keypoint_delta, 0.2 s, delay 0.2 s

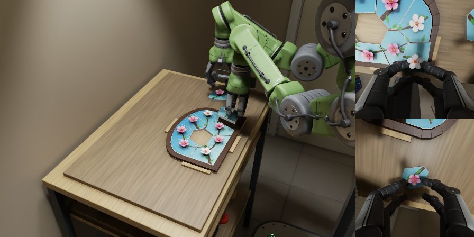R 149 651 1086, 0 100 0, -98 0 18, 32, tips 18 -24 147, 18 24 147, -18 24 146, -18 -23 147. L 183 652 897, 0 100 -1, 37 1 93, 14, tips 19 15 146, 18 -15 145, -18 -5 142, -18 6 142. Base. Camera 1566, -1 60 80, 100 2 0

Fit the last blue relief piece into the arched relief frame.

R501517503505500498497501502t500500500i500501500m500500500r500500500 L503517502496500488505501514t500490496i500513495m500505498r500496498
